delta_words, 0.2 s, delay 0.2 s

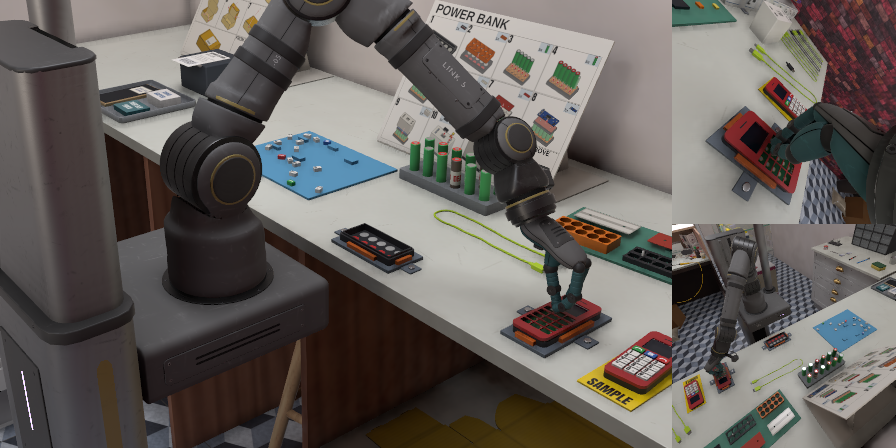R 293 601 1007, 0 100 0, 62 0 -79, 0, tips 13 34 104, 18 42 105, 4 41 105. Base. Camera 640, 0 44 90, 100 0 0

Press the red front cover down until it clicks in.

R left 3 down 7 near 2 open 1t500504499i499497499m500499500 B500500500
